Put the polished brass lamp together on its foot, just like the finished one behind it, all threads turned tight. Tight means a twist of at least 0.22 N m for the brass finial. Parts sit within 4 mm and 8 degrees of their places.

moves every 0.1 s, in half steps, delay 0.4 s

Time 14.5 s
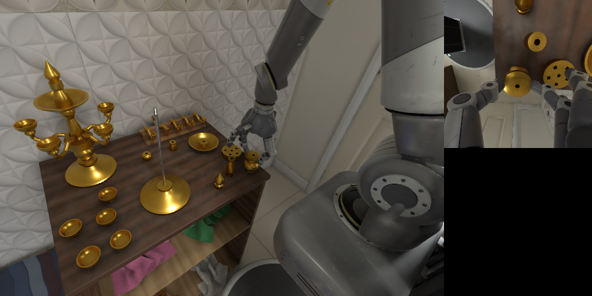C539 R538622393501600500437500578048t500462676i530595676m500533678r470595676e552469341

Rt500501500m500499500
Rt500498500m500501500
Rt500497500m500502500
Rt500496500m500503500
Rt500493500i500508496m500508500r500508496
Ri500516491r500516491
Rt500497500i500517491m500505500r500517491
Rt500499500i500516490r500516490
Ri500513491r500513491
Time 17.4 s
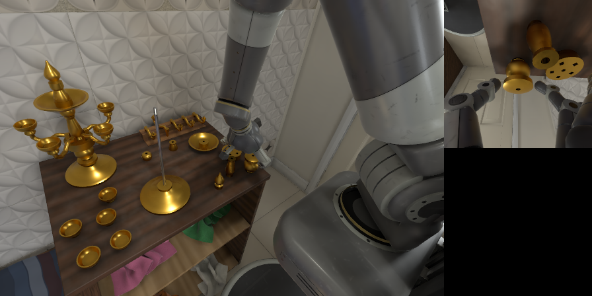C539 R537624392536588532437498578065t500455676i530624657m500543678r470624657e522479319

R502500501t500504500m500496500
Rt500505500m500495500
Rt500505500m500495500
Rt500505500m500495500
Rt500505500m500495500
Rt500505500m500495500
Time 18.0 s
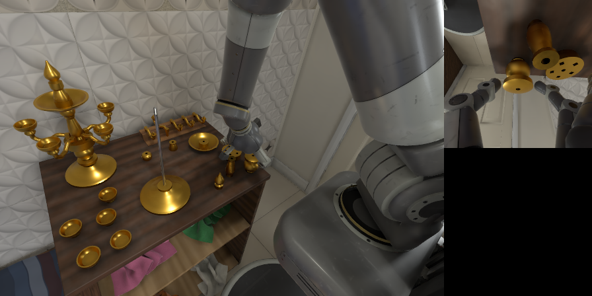C539 R537624392536587532437498578062t500456676i530624657m500542678r470624657e521480318

Rt500505500m500501500
Rt500505499i500499501m500492498r500499501
Rt500513497i500496503m500478494r500495504
Rt500521493i500494505m500465488r500493506
Rt500523493i500492506m500464487r500492506
Rt500524493i500492506m500464487r500492506
Ri500492506r500492506
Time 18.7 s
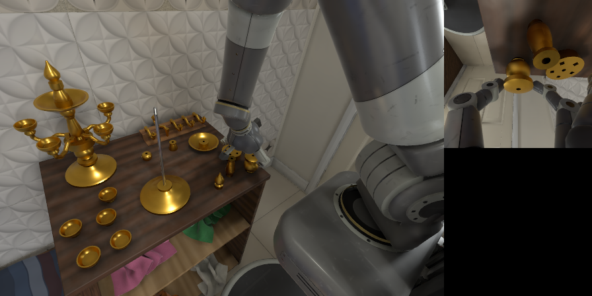C539 R537624392536587532437498578051t500463676i530624657m500537678r470624657e521480318

Ri500492505r500492505
Ri500492505r500492505
Ri500492505r500492505
Ri500494504r500492505
Ri500494504r500492504
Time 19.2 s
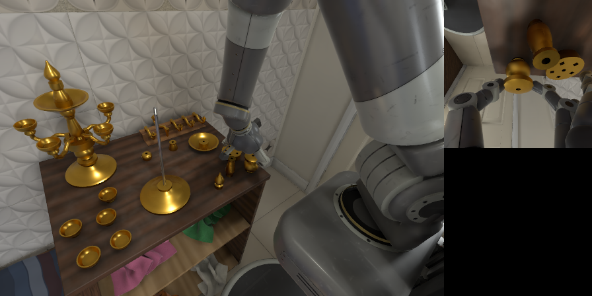C539 R537624392536587532437498578048t500464676i530614665m500535678r470613665e521480318

Ri500493504r500491504
Ri500493504r500493503
Ri500493503
R499498502
R494486499
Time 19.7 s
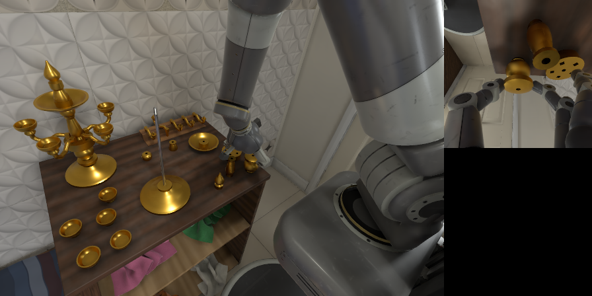C539 R537624392536587532437498578048t500464676i530603672m500535678r470601673e521480318

R483472493
R466452483
R447432475
R436422471
R431418468
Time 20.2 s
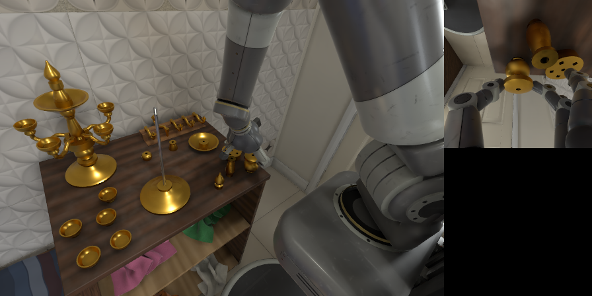C539 R536623392536587532437498578048t500464676i530594676m500535678r470595676e522479318

R429418467
R429418467
R429420467
R427420466
R428420464501502498500
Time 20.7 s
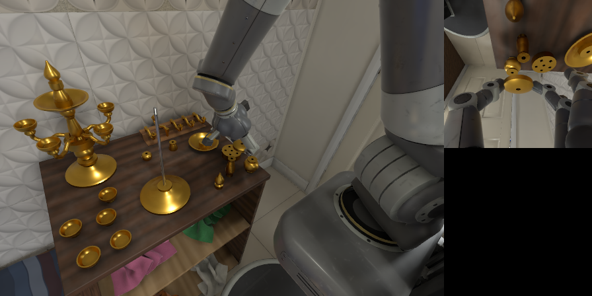C539 R522605386536588532437497577047t500464676i530594676m500535678r470595676e535470309

R426420464
R425420463499498497500
R425422463e486506481
R426426461501496498500e480508478
R422430459501494498500
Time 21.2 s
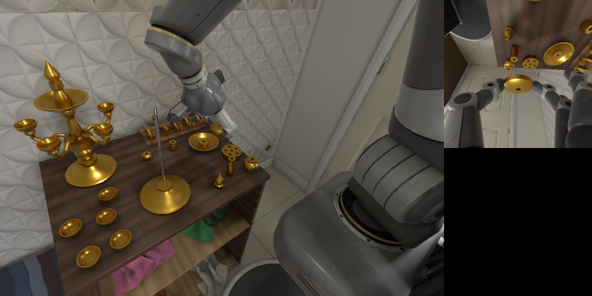C539 R503583376536588533437497578047t500464676i530594676m500535678r470595676e544466305

R418438459500494500500
R417450460500494500500
R429474467
R447498475500498500500
R472506489
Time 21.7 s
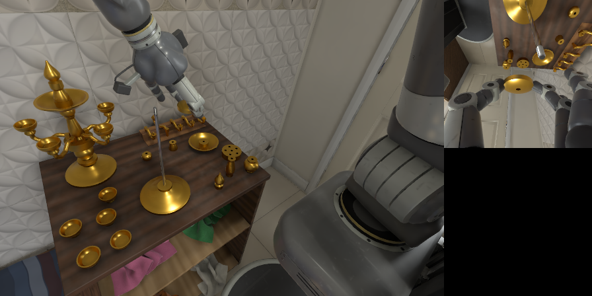C539 R482562366535587534435497576047t500464676i530594676m500535678r470595676e541468301

hold
hold
hold
hold
hold
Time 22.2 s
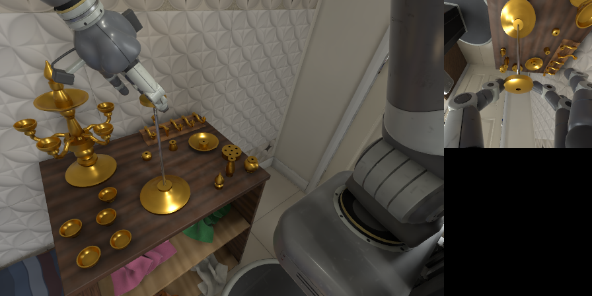C539 R465556358534587535432497573047t500464676i530594676m500535678r470595676e531473298

R502508501
R502518501
R500520500
R501516498
R501508498
hold
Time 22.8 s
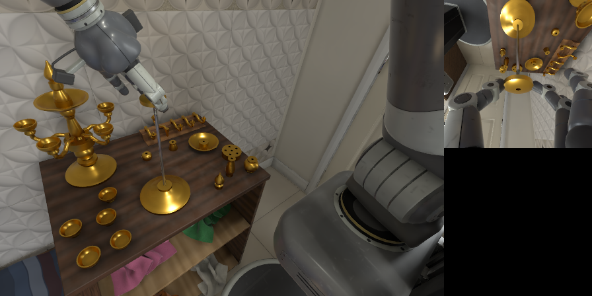C539 R466556358534587535432497573047t500464676i530594676m500535678r470595676e531473298

hold
R500514500
R500534500
R500556500
R501574498e475518491
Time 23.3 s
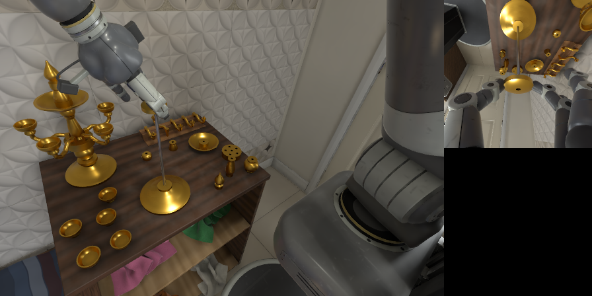C539 R466560358534587535432497573047t500464676i530594676m500535678r470595676e530474297

R500582500e472522489
R500582500e470522492
R500580500e471522495
R500580500e470524497
R501582498e468526496
